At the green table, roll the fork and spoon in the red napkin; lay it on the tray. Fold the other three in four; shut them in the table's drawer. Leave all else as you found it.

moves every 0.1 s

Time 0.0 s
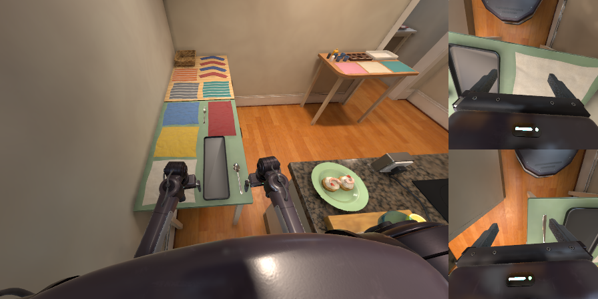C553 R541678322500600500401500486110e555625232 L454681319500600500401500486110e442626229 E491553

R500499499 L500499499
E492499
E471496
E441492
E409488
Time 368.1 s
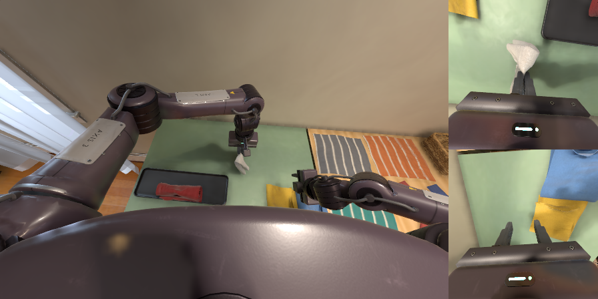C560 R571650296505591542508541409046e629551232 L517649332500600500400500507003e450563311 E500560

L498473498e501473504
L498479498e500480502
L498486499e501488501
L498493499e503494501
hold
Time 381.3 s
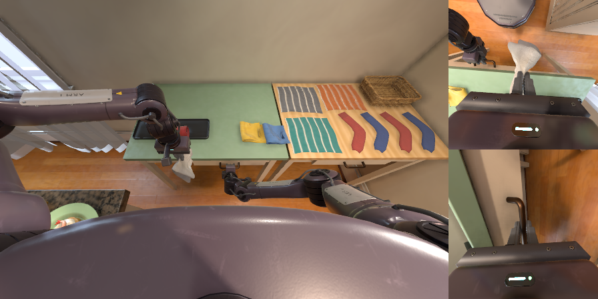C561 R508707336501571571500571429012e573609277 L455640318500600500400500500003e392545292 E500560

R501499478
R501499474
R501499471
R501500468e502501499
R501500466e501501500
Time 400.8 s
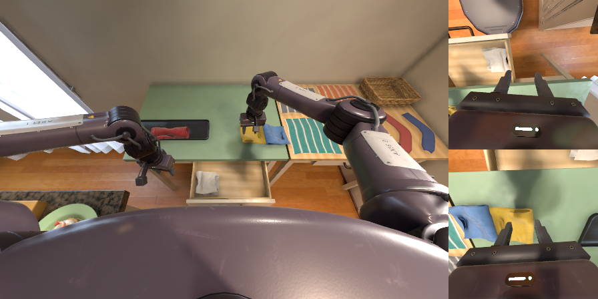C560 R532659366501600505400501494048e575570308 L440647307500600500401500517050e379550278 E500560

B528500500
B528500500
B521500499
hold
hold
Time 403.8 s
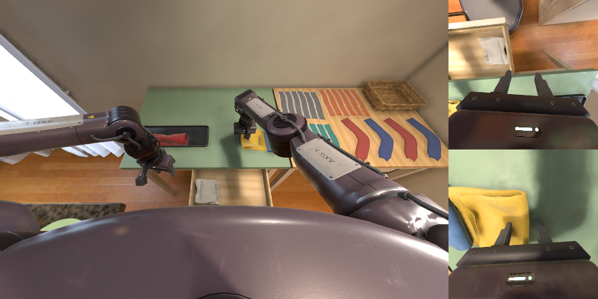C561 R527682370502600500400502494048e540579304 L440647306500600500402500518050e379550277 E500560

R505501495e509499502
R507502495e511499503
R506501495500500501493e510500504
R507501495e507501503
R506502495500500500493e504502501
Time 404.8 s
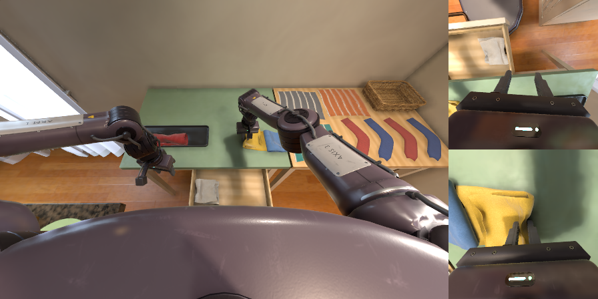C561 R530681370502600500400502494018e547577306 L440647306500600500402500518050e379550277 E500560

hold
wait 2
R505502495500501500493
R506502496
R507502496500500500495
R507502496
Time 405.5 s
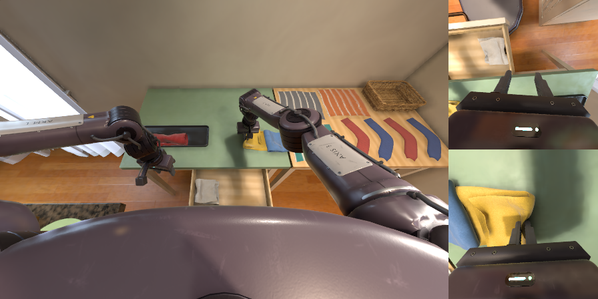C561 R531681370502600500400502494007e548577306 L440647306500600500402500518050e379550277 E500560

R506502496500500500497
R504501496
R503499495
R502495496
R501488497500500501497
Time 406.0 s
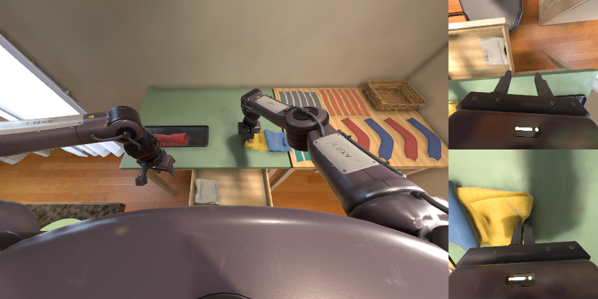C561 R532681369502600500400502494003e552576307 L440647306500600500402500518050e379550277 E500560

R499481496
R499477496
R498476497500500501500
R498477497
R499478497
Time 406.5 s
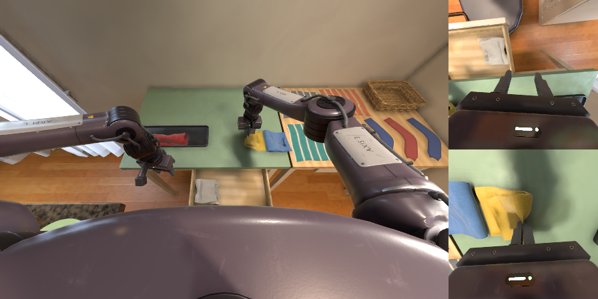C561 R531669369500600500400500494003e562569309 L440647306500600500402500518050e379550277 E500560

R499477497
R499476496
R499474494e507484503
R499472493
R499472493
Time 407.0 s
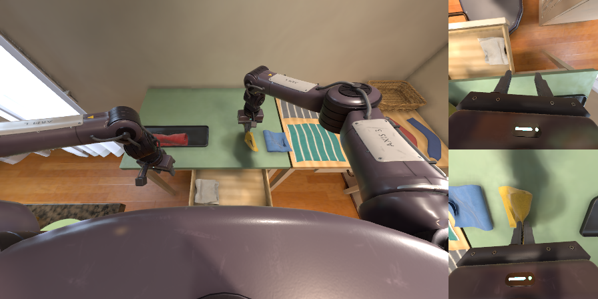C561 R529656367500600500400500494003e569561309 L440647306500600500402500518050e379550277 E500560

R499473492e506480501
R499475492e505478501
R500479493e502482502
R500485494e500487501
R500490496e498489501
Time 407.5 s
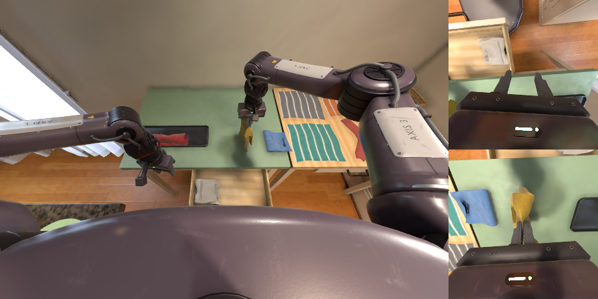C561 R529644364500600500400500494003e573551310 L440647306500600500402500518050e379550277 E500560

R501495497e498496501
hold
hold
R501500499
hold
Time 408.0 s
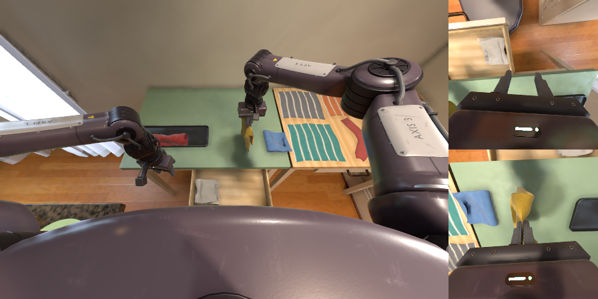C561 R529643363500600500400500494003e573550309 L440647306500600500402500518050e379550277 E500560

hold
hold
hold
hold
hold
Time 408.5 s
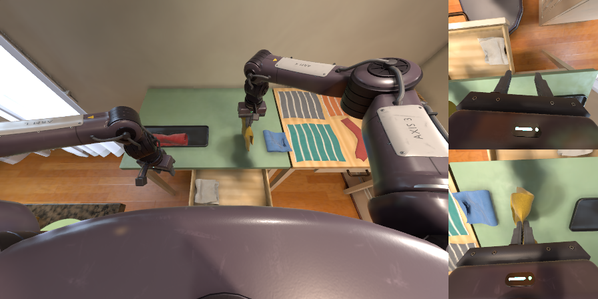C561 R529643364500600500400500494003e573550309 L440647306500600500402500518050e379550277 E500560

hold
hold
hold
hold
hold
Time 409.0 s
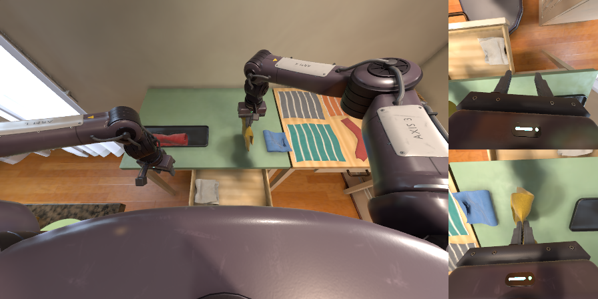C561 R529643364500600500400500494003e573550309 L440647306500600500402500518050e379550277 E500560

hold
hold
hold
hold
hold
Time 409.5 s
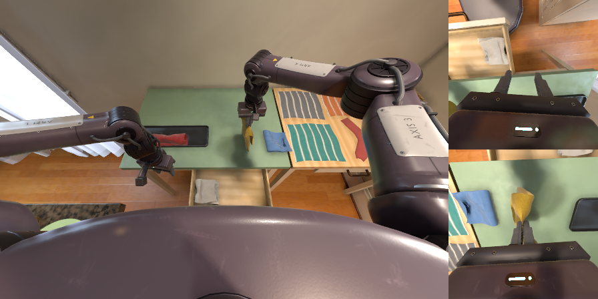C561 R529643364500600500400500494003e573550309 L440647306500600500402500518050e379550277 E500560

hold
hold
R502498493
R503497487e508494499
R506496478500501500500e514489496
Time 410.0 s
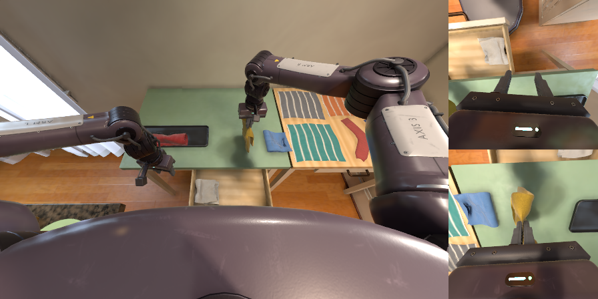C561 R529642361500600500400500494003e576548309 L440647306500600500402500518050e379550277 E500560

R508494470e522492493
R510494464500501500500e527496490
R510495461e528498489
R510495461499501500500e525498489
R510498461499502500500e521500489
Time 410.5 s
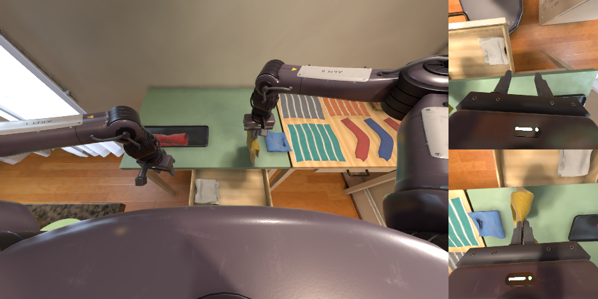C561 R533640342500600500400500496003e590545303 L440647306500600500402500518050e379550277 E500560

R510500462e521501488
R510501461e522501487
R511504458500501500500e521504486
R511506457e520504486
R511508458499501500500
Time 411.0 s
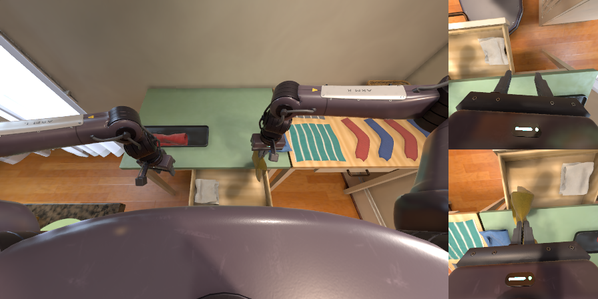C561 R539641320500600500400500498003e603546295 L440647306500600500402500518050e379550277 E500560

R510509462
R509511469500501500500
R506511478
R504515485
R503520491
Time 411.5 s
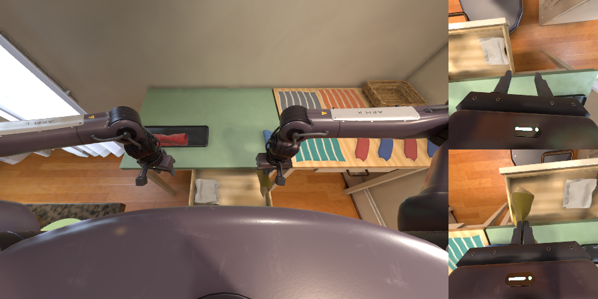C560 R543648305500600500400500499003e608551290 L440647306500600500402500518050e379550277 E500560

R503525494
R503528495
R502530495
R502531496
R502527497
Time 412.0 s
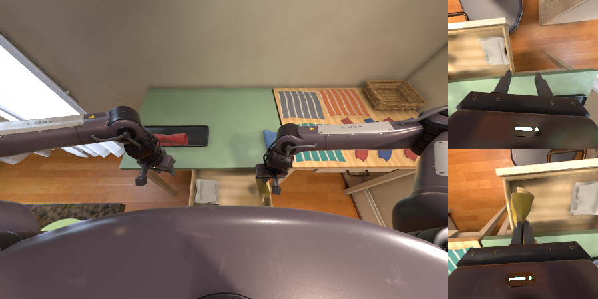C561 R544665303501600500400501499003e607560290 L440647306500600500402500518050e379550277 E500560

R500522498
R498517499
R495514499
R491511499
R489509499
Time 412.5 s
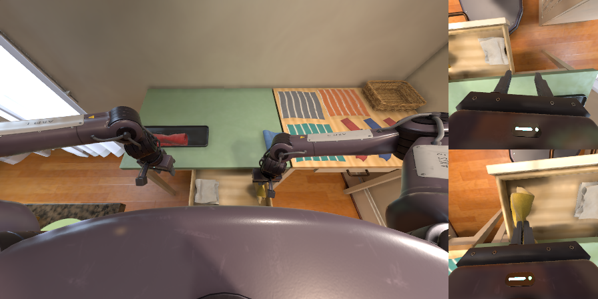C561 R542674303500600500400500499003e604565292 L440647306500600500402500518050e379550277 E500560

R487510499
R484511499
R482511499e481509511
R482510499e481508511
R486508499
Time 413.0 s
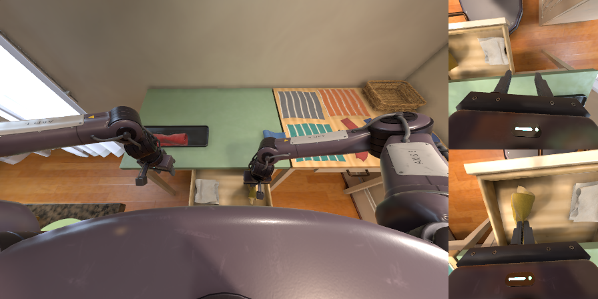C561 R533680303500600500400500499003e595570297 L440647306500600500402500518050e379550277 E500560

R491505499
R495502499
hold
hold
hold
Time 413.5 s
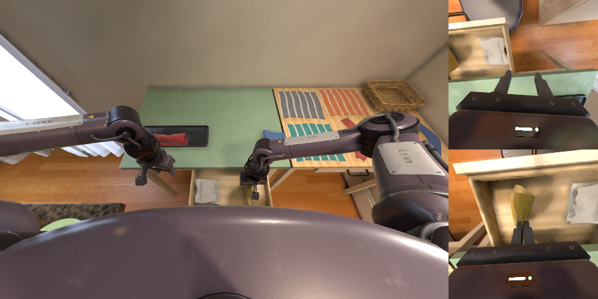C561 R530682303500600500400500499003e593572298 L440647306500600500402500518050e379550277 E500560

hold
hold
R502500500
hold
hold
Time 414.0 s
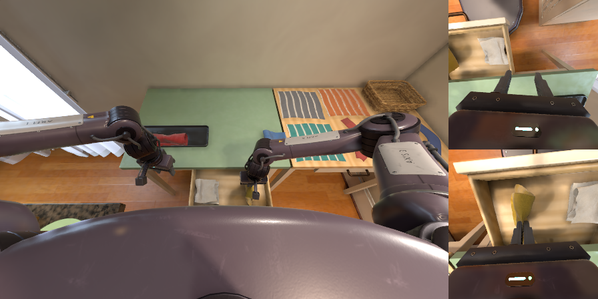C561 R530682303500600500400500499003e593572298 L440647306500600500402500518050e379550277 E500560

hold
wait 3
R499501499500500498500
R496503499500500495500
R493505499500500491500
R491506500500500488500
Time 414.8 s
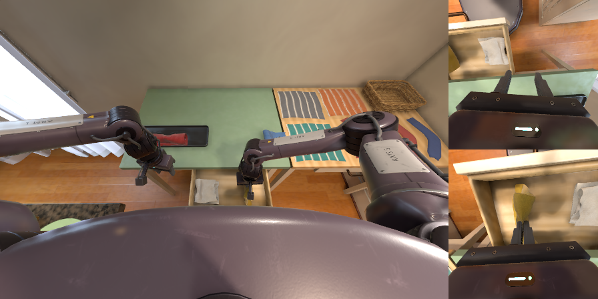C561 R528684303510599500401510499003e586574301 L440647306500600500402500518050e378550277 E500560

R490507500500500488500
R490507499500500488500
R493505499501500490500
R496503498501500494500
R499501499500500497500
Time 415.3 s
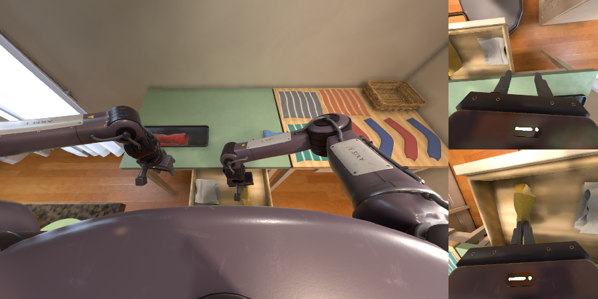C561 R524687303527596500404527499003e567580304 L440647306500600500402500518050e379550277 E500560

hold
hold
hold
hold
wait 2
R499501499
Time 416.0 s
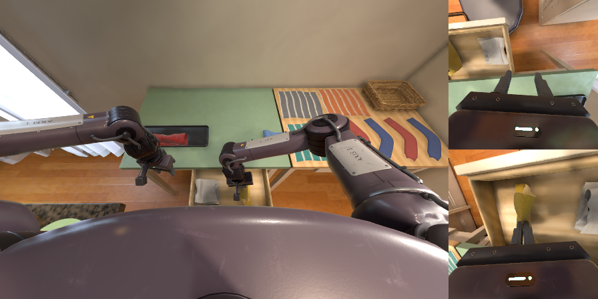C561 R524687303528596500404528499003e566580304 L440647306500600500402500518050e379550277 E500560

R496504499
R493507499
R491510499
R490511499
R491511499
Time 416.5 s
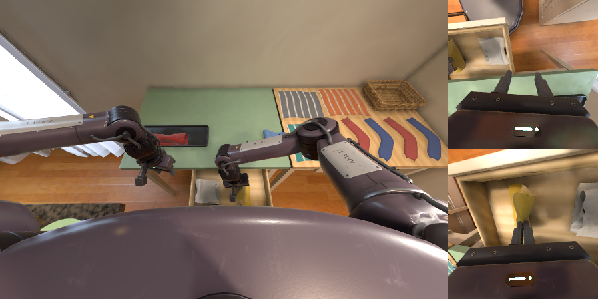C561 R520691303528596499404528499003e561583303 L440647306500600500402500518050e379550277 E500560

R492511499
R493511499501500501500
R494511499500500502500
R494511499500500503500
R495511499500500503500
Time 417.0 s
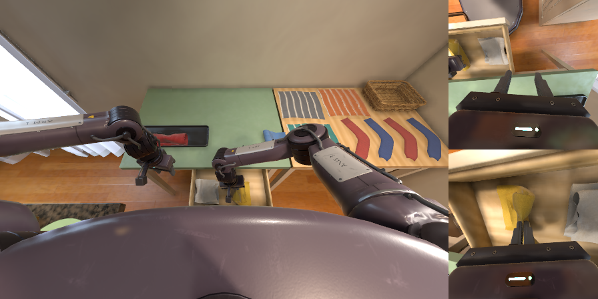C561 R515698303526597499403526499003e557587302 L440647306500600500402500518050e379550277 E500560

R496512499500500504500
R497512499500500505500
R498511500501500505500e509509494
R498512499500500506500e513510492
R498511499500500507500e513508493
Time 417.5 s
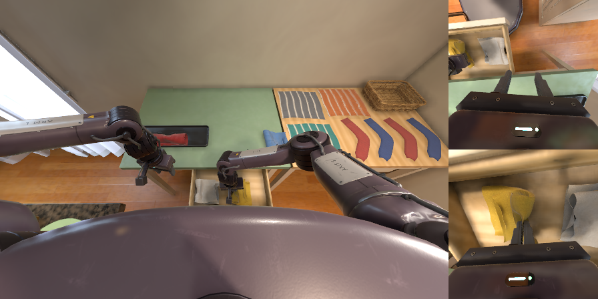C561 R513705303517599499401517499003e561591299 L440647306500600500402500518050e379550277 E500560

R499508500501500506500e512506494
R500505499500500504500e509506495
R500503498
hold
hold
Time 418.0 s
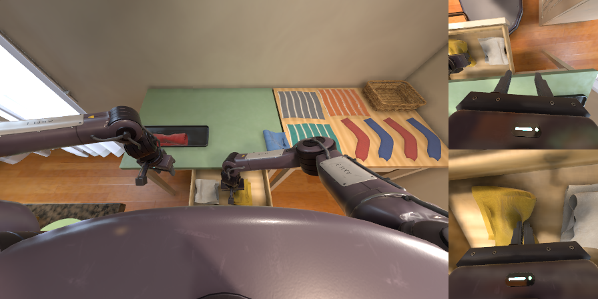C561 R513708303511599499401511499003e565594297 L440647306500600500402500518050e379550277 E500560

hold
hold
R497500500501500501500
R493500500
R489500499500500502500
R485501499500500503500
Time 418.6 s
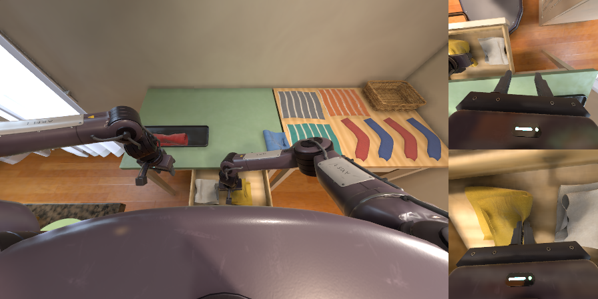C561 R509708303509600500400509499003e563594296 L440647306500600500402500518050e379550277 E500560

R483501499500500504500
R484501498500500504500
R488501499
R491500500500500502510
R494499499500500501506
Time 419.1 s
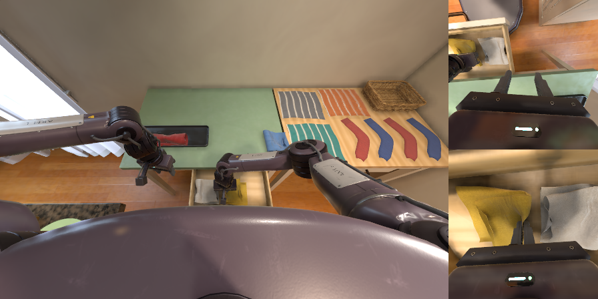C561 R501709303504600500400504499003e560596296 L440647306500600500402500518050e379550277 E500560

R497499499500500500513
R497499499
R497499499500500500516
R496499499
R497499499
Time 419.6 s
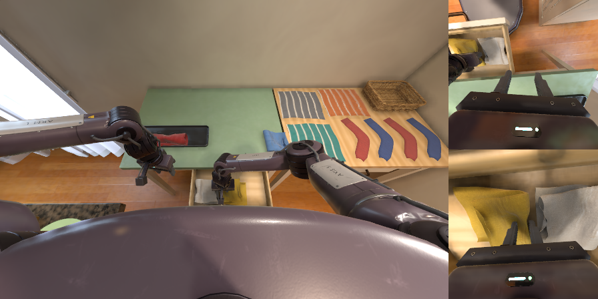C561 R499709303504600499400504499024e558596295 L440647306500600500402500518050e379550277 E500560

R499499499
R500498500
R500494500
R500489499e501494505
R500484499e503492506
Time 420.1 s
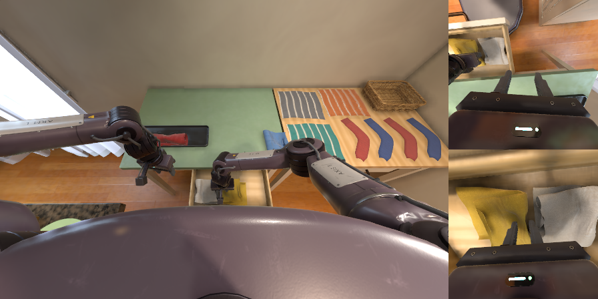C561 R498705303504600500400504499024e558595296 L440647306500600500402500518050e379550277 E500560

R501481500500500500503e506492506
R505478499500500501500e513490506
R511476499500500502506e520488506
R514479499500500502500
R513484500500500502500
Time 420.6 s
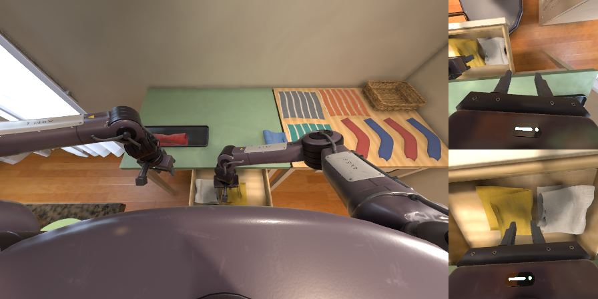C561 R503694303501600500400501499030e566589299 L440647306500600500402500518050e379550277 E500560

R508491499500500502500
hold
hold
hold
hold
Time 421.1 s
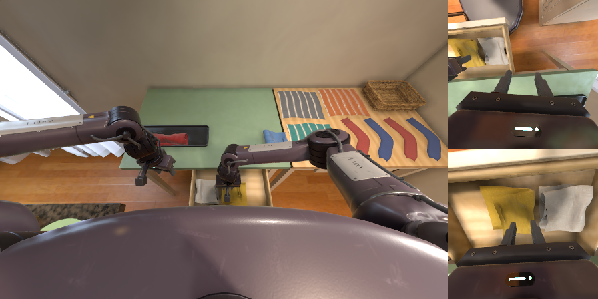C561 R504692303500600500400500499030e570588299 L440647306500600500402500518050e379550277 E500560

hold
R508503501500500499503
R515506502500500498507
R522511502500500497500
R527514503500500496506
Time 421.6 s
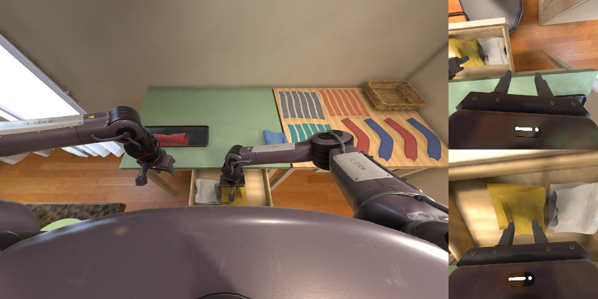C561 R511696304504600499400504499040e572589298 L440647306500600500402500518050e379550277 E500560

R526515503500500496500
R521515502e503501499
R514514501501500499500
R507512500
R504511499
